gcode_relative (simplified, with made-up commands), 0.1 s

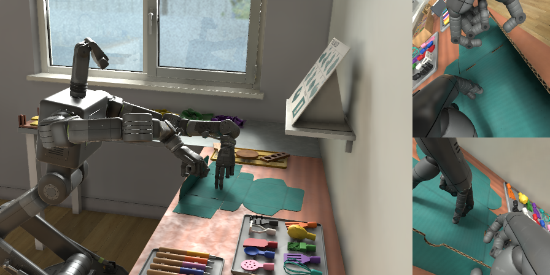R 523 -29 54, 13 -4 -99, 96 -26 14, 25, tips 17 19 107, 16 74 108, 6 43 74, -10 40 66, -21 39 60. L 617 60 16, 1 -3 -100, 5 100 -3, 95, tips 15 8 124, 24 -102 126, 5 -102 126, -10 -40 66, -21 -39 60. Base. Camera 729 -1595 731, -10 95 -30, 99 12 4

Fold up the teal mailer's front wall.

T1 G91 G1 X8.7 Y-1.1 Z-7.8 A0.6 B1.7 C1.1 S23.2
T1 M100 (thumb) 1.1 0.4 -1.1
T2 G91 G1 X0.0 Y0.0 Z0.0 A0.0 B0.0 C0.0 S93.2
